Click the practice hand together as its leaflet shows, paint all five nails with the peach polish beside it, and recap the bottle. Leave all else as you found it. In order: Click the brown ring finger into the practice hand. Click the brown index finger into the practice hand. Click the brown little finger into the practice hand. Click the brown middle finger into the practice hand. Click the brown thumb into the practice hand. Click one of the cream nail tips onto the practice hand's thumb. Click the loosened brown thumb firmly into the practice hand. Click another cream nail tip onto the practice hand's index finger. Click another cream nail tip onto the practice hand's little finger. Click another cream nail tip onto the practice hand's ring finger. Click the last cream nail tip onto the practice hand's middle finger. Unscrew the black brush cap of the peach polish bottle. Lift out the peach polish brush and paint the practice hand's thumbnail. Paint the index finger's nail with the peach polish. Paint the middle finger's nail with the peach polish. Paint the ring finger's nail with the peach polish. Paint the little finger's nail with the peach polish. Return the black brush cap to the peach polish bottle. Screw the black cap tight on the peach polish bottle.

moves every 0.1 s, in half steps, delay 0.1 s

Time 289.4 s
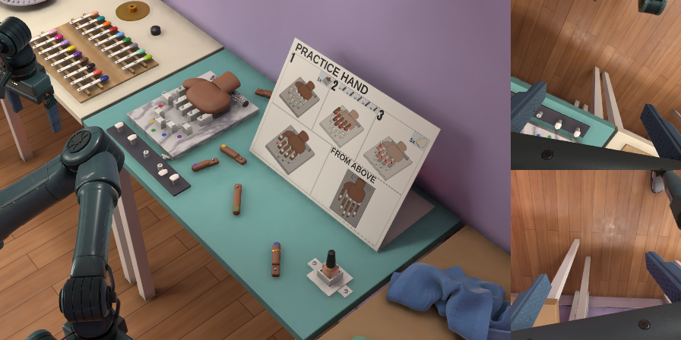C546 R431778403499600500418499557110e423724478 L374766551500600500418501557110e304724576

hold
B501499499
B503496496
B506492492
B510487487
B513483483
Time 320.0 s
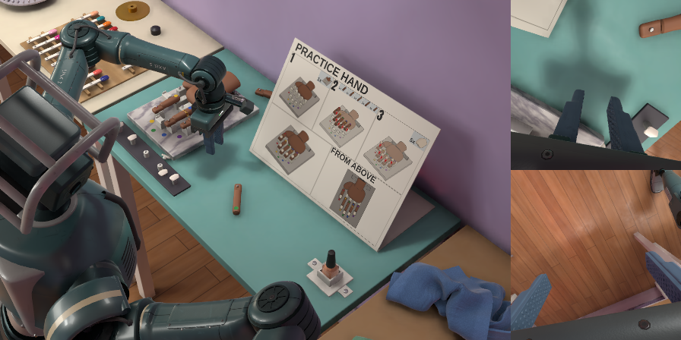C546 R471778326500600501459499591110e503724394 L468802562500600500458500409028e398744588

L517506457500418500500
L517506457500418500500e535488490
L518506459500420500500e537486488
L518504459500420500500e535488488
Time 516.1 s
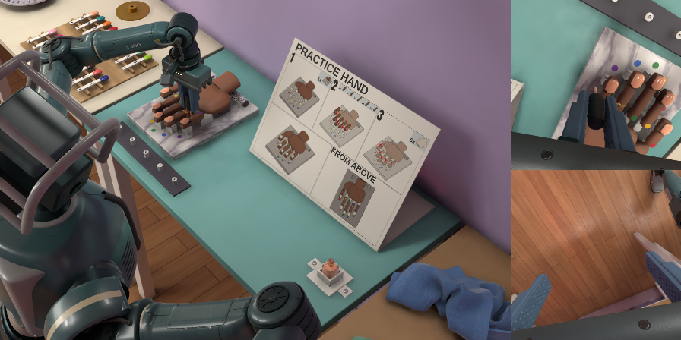C546 R471778326500600500459499591110e503724394 L456788579499600500412499548018e387755589

L557502424500402498500
L556502422500400498500
L556502422500402498500
L559502424500402498500
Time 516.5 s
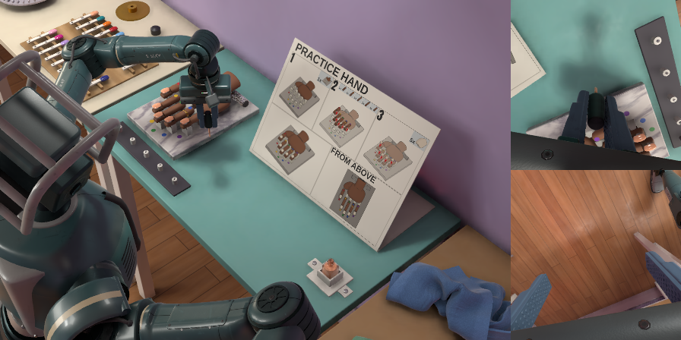C546 R471778326500600500459499591110e503725394 L466788565500600500401500489018e398754589

L559500424500402500500
L557500424500402500500
L557500424500402498500e572472470
L557502424502400498500e568464467
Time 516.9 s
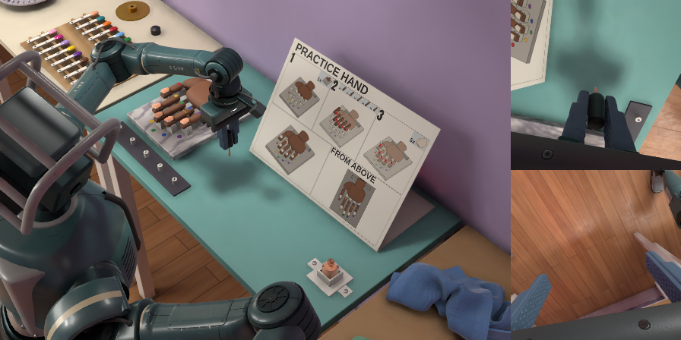C546 R471778326500600500459499591110e503725394 L478788549499600500431499428018e415753584

L557502424502400498500e571472460
L556502422500402498500
L557500424500402498500
L557500424500402500500
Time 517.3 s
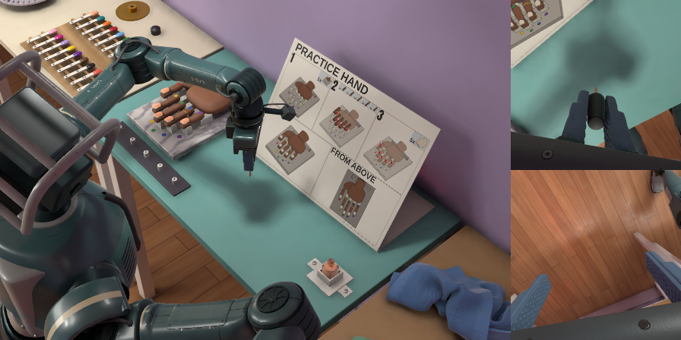C546 R471778326500600500459499591110e503725394 L490788533500600500494500400018e430748576

L559502424500402500500
L556502422500402498500
L556502422502402498500
L557502424502402498500
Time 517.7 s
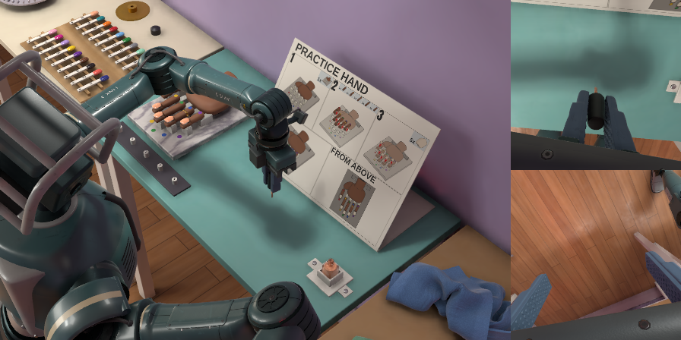C546 R471778326500600500459499591110e503725394 L502789517500600500561500420018e444746563

L557502424500402498500
L557500424500402498500
L557500424500402500500
L557500424500402500500
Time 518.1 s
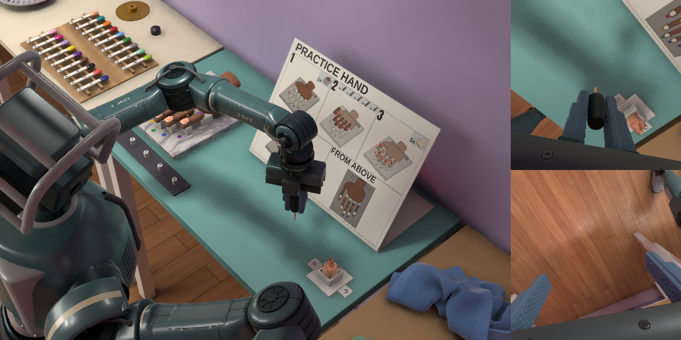C546 R471778326500600500459499591110e503725394 L513789501500600500598500479018e455744547

L555502424500404498500
L550502431502412498500
L543502440502426498500
L534506458500446498500
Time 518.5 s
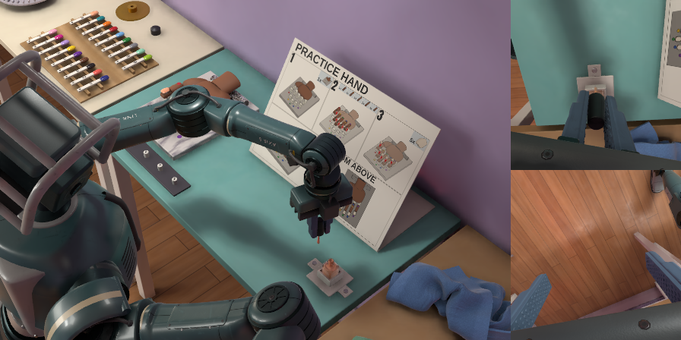C546 R471778326500600500459499591110e503725394 L524789485499600500590501545018e462744525

L522510474500464498500
L510510488500482500500
L503504495500494500500
L500500500
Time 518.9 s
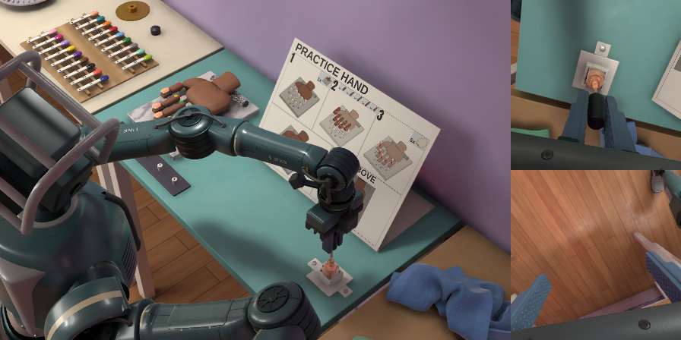C546 R471778326500600500459499591110e503725394 L529791479500600500573500568018e463745513

hold
L500500500
L500508500
L500518500
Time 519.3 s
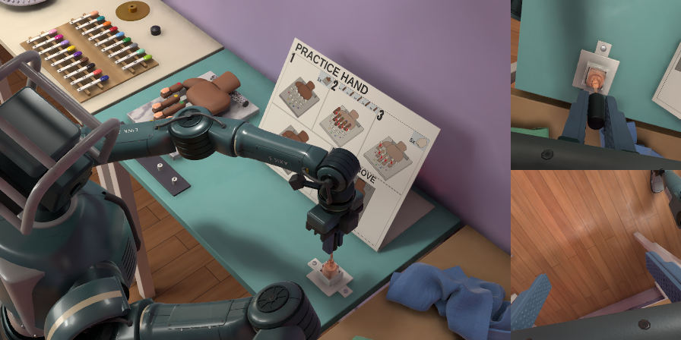C546 R471778326500600501459499591110e503725394 L529791479500600500573500569018e463745513

L498530500
L498536500
L500536500
L500530500
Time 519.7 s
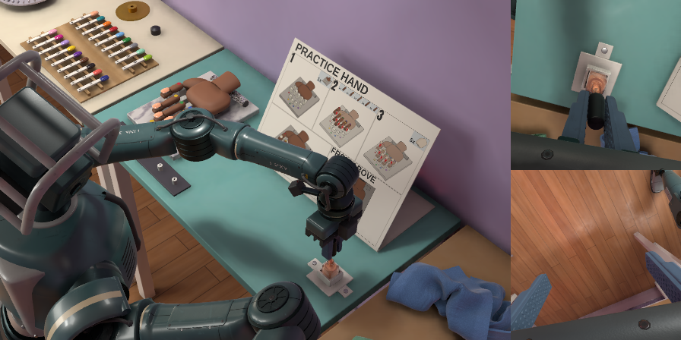C546 R471778326500600501459499591110e503725394 L529797478500600500573500569018e464748515

L500524500
L500520500
L500518500
L500516500500504500500
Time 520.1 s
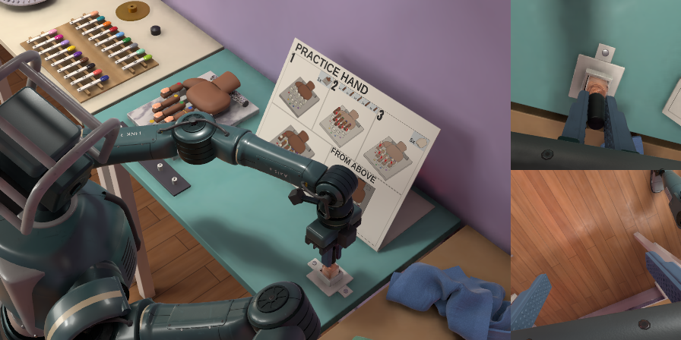C546 R471778326500600501459499591110e503725394 L529802478500600500573500569018e464750515

L500510500500526500500
L500504500500554500500
L500502500500584500500
L500502500500602500500
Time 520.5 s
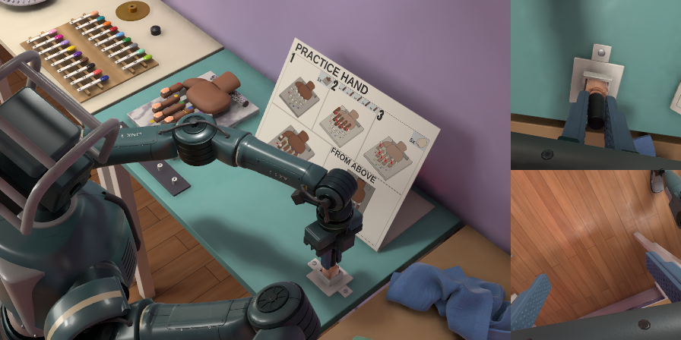C546 R471778326500600501459499591110e503725394 L529804479500600500584500554018e464751516

L502502500500610502500
L502502500500614502500
L502504500500614500500
L502504500498614500500
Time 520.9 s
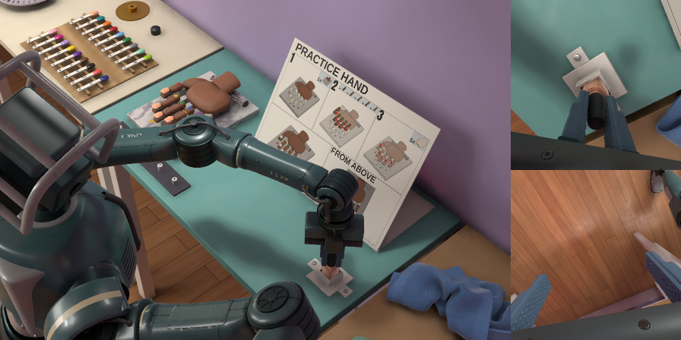C546 R471778326500600501459499591110e503725394 L529804478500600500598500480018e464751515

L502504500498612500500
L502504500500612500500
L502504500500614498500
L502504500500614500500
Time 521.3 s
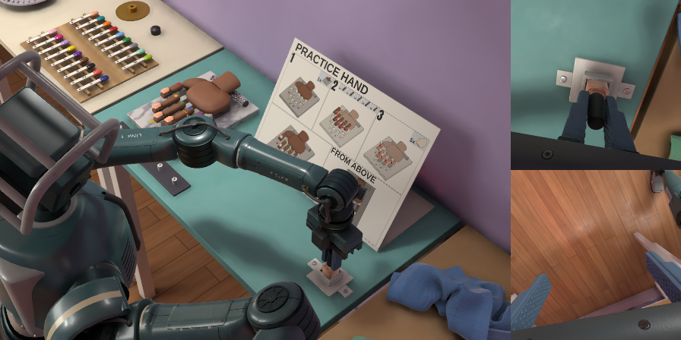C546 R471778326500600501459499591110e503725394 L529804478500600500553500415018e464752515

L502504500498614500500
L502502498498614500500
L502504498500614500500
L500504498500614500500
